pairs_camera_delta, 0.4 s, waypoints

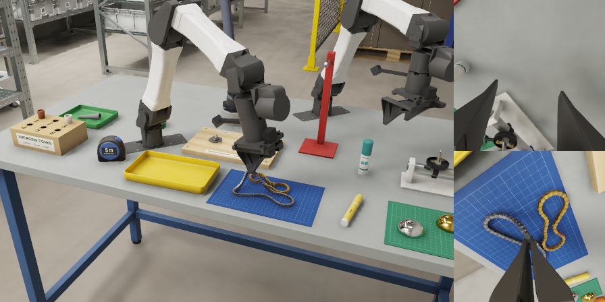R 58 43 1066, 25 87 42, 62 -47 62, 4. L 461 -88 1196, -3 90 44, 90 -17 40, 75. Camera 590, 1 -89 -47

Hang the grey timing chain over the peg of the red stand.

R: position x=+29 y=-116 z=-48 rotation rx=+12.8 ry=+9.8 rz=-22.1 grip=-4 | L: position x=+0 y=+0 z=+0
